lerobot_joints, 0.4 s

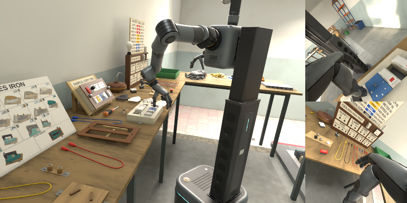R joints 8 40 0 121 45 -84 5, 538 -304 230, -1 0 -100, 94 34 -1, 96, tips 17 -13 122, 29 106 123, 6 107 125, -18 107 121. L joints -28 95 -14 126 106 -75 -130, 193 391 67, -3 -2 -100, 85 53 -4, 72, tips 18 -3 124, 28 -91 125, 6 -91 125, -13 -40 67. Torso joints 759. Base. Camera -713 1159 463, 76 -58 -30, -60 -80 6
{"right_j1.pos": 8.4, "right_j2.pos": 40.2, "right_j3.pos": -0.2, "right_j4.pos": 120.7, "right_j5.pos": 45.3, "right_j6.pos": -84.2, "right_j7.pos": 4.7, "right_grip.pos": 100, "right_thumb_x.pos": 16.9, "right_thumb_y.pos": -13.0, "right_thumb_z.pos": 121.9, "right_index_x.pos": 29.1, "right_index_y.pos": 106.1, "right_index_z.pos": 123.4, "right_middle_x.pos": 5.6, "right_middle_y.pos": 106.9, "right_middle_z.pos": 124.8, "right_ring_x.pos": -18.0, "right_ring_y.pos": 106.9, "right_ring_z.pos": 121.0, "left_j1.pos": -28.5, "left_j2.pos": 94.9, "left_j3.pos": -13.9, "left_j4.pos": 125.6, "left_j5.pos": 105.5, "left_j6.pos": -75.2, "left_j7.pos": -130.3, "left_grip.pos": 75, "left_thumb_x.pos": 17.9, "left_thumb_y.pos": -2.9, "left_thumb_z.pos": 124.0, "left_index_x.pos": 27.6, "left_index_y.pos": -91.0, "left_index_z.pos": 124.6, "left_middle_x.pos": 5.6, "left_middle_y.pos": -91.0, "left_middle_z.pos": 124.6, "left_ring_x.pos": -13.1, "left_ring_y.pos": -40.3, "left_ring_z.pos": 66.6, "t1.pos": 759.2, "forward.pos": 0.0, "left.pos": 0.0, "turn_left.pos": 0.0}

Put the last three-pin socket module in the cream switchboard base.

{"right_j1.pos": 8.6, "right_j2.pos": 40.2, "right_j3.pos": -0.4, "right_j4.pos": 120.8, "right_j5.pos": 45.2, "right_j6.pos": -84.3, "right_j7.pos": 4.9, "right_grip.pos": 100, "right_thumb_x.pos": 16.8, "right_thumb_y.pos": -12.7, "right_thumb_z.pos": 121.9, "right_index_x.pos": 29.0, "right_index_y.pos": 106.2, "right_index_z.pos": 123.8, "right_middle_x.pos": 5.6, "right_middle_y.pos": 106.4, "right_middle_z.pos": 124.7, "right_ring_x.pos": -18.0, "right_ring_y.pos": 106.8, "right_ring_z.pos": 121.1, "left_j1.pos": -36.2, "left_j2.pos": 108.6, "left_j3.pos": -1.1, "left_j4.pos": 124.2, "left_j5.pos": 125.3, "left_j6.pos": -72.5, "left_j7.pos": -133.2, "left_grip.pos": 76, "left_thumb_x.pos": 15.8, "left_thumb_y.pos": -2.1, "left_thumb_z.pos": 123.7, "left_index_x.pos": 27.7, "left_index_y.pos": -90.8, "left_index_z.pos": 124.7, "left_middle_x.pos": 5.6, "left_middle_y.pos": -90.6, "left_middle_z.pos": 124.6, "left_ring_x.pos": -13.3, "left_ring_y.pos": -40.4, "left_ring_z.pos": 66.1, "t1.pos": 759.4, "forward.pos": 0.1, "left.pos": 0.0, "turn_left.pos": 0.0}
